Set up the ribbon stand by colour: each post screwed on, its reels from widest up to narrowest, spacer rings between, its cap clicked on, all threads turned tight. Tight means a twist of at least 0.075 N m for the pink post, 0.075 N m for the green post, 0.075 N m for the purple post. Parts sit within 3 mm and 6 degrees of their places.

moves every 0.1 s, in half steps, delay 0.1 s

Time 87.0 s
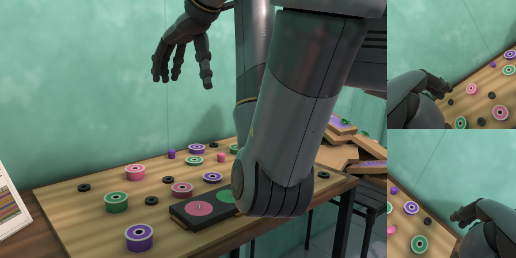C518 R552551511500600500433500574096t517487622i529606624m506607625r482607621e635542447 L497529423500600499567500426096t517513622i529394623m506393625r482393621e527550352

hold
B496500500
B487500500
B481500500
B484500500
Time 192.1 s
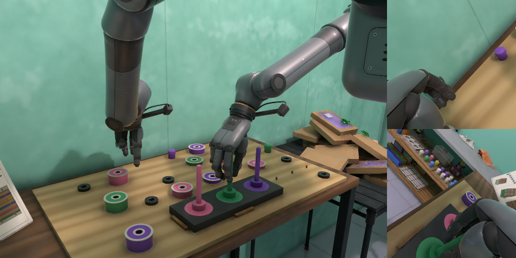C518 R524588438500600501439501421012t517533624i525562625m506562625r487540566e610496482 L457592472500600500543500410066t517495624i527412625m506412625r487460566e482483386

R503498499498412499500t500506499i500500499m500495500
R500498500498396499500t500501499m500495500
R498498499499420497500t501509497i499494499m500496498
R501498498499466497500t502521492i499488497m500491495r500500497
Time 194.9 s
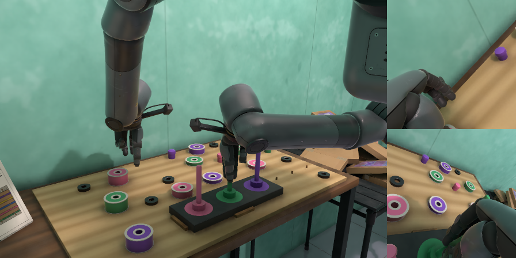C518 R522588437501600500517500599000t515539624i524555624m506556624r486543556e606551426 L456591472500600500543500410066t517495624i527412625m506412625r487460566e482483386

Rt501499500i500502500
R498500503500500500500t501500499i500503500m500502499
Rt501500499i500504500m500503499
Rt502495499i501507500m500507500r500499503
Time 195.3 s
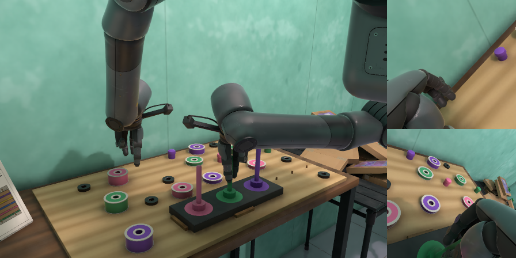C518 R522588437500600500525500597007t514534625i524557624m506557624r487542556e604551425 L457592472500600500543500410066t517495624i527412625m506412625r487460566e482484386

Rt503495499i500505501r500499505
R500500500m500503501r500500507
R500500500500478500500t501499500r500499506
R500500500500432500500t500501500r500499505
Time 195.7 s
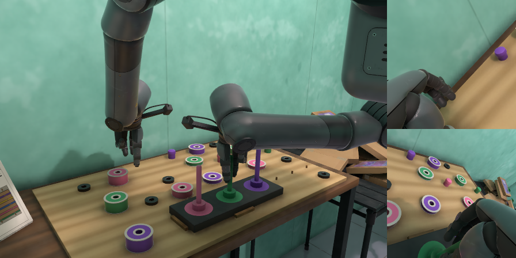C518 R522588438500600500525500597018t517529623i525563625m506564624r487541561e604550425 L457592472500600500543500410066t517495624i527412625m506412625r487460566e482484386

R503500499500396500500e580488590
R505498499500384500500r500500502
R505498499500382500500e584456606
R504500498500380500500
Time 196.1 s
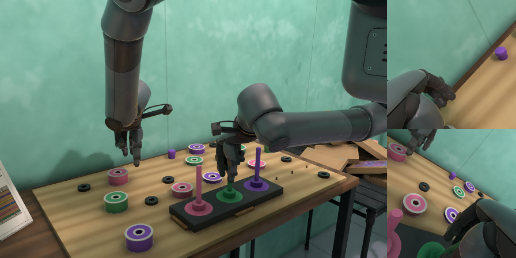C518 R522588437501600500460500592017t517530623i525563625m506563625r487540566e618548441 L457592472500600500543500410066t517495624i527412625m506412625r487460566e482484386

R501500498498380499500
R501498498498382499500e537408600
R503498499500384500500
R503498502497390501500
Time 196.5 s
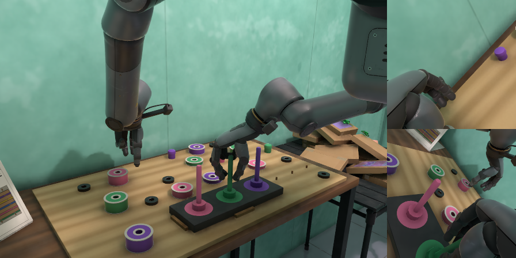C518 R523588437501600501403501526017t517530623i525563625m506563625r487540567e630532463 L457592472500600500543500410066t517495624i527412625m506412625r487460566e482483386

R502498501497398501500
R501498503498412499500
R501498503498426499500
R500498504498430499500i500498500m500499500
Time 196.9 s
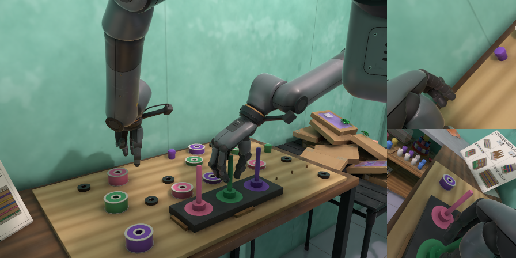C518 R524589437500600501412501452017t517530623i525563625m506563625r487540567e622509479 L457592472500600500543500410066t517495624i527412625m506412625r487460566e482484386

R500498504500430500500t500504500i499494500m500495500
R501498503501428498500i499494500m500495500e449490496
R500498500499426497500t500504500i499493499m500495500e462530485
R500498500497416498500t500504500i500498499m500495500
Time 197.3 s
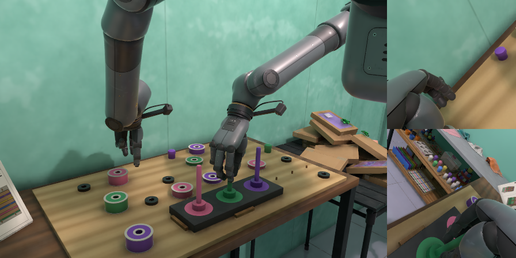C518 R524588438499600502448501415011t517533623i525560626m506560625r487540567e609497482 L456592472500600500543500410066t517495624i527412625m506412625r487460566e482484386

R499498502498398499500t500504500m500495500
R499498502499412497500t500504500m500500499
R500498500499456497500t500504500m500501499
Rt500505498i500495499m500496498
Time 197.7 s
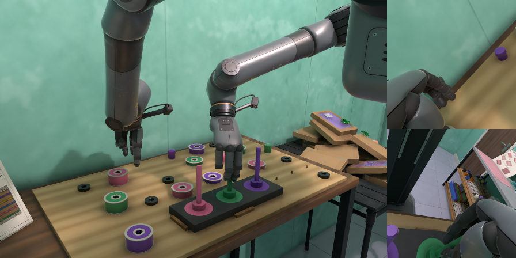C518 R523588438499600500511500401004t517536624i525559625m506556625r487540567e596503477 L456592472500600500543500410066t517495624i527412625m506412625r487460566e482483386

Rt501516494i499490497m500489496r500500497
Rt502521490i499487495m500487494
R500500500503526499500t503522490m500487494r500500497
R501500498503574499500t503525489i499488495m500486493r500500497e559486525
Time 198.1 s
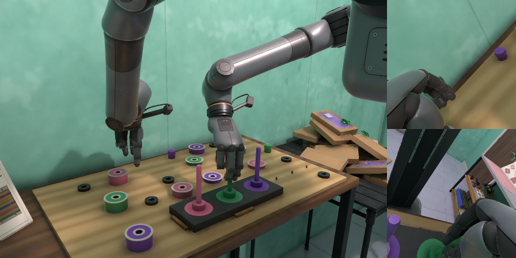C518 R524588438499600499517500401001t517538623i524556624m506555625r487540564e595503476 L457592472500600500543500410066t517495624i527412625m506412625r487460566e482484386

R503498499499598502500t502520492i499491496m500489495r500500497
R500500500499592502500t502522491i499490496m500489495r500500497e568478523
R500500500500582500500t503524489i499488495m500487493r500500497
R498500499500576500500t503527487i499486494m500486492e560512504
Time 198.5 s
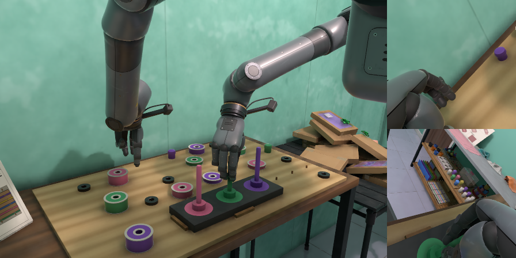C518 R524588438500600501457501410001t517538623i524557624m506555625r487540561e608500481 L457592472500600500543500410066t517495624i527412625m506412625r487460566e482484386

R497500498499576502500t504528487i499485494m500485492r500501497
R497498498501576503500t504528486e571572476
R497498498501580503500
R496498500501592503500r500501499
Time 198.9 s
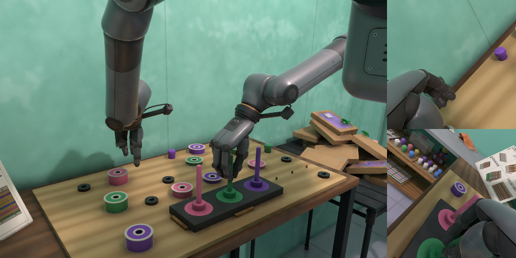C518 R524588437501600501415501448000t517538623i524556624m506554624r487541557e621508479 L457592472500600500543500410066t517495624i527412625m506412625r487460566e482484386

R494498499501600503500
R493498500502610501500
R492498502500616500500e489600403
R491498504502618501500
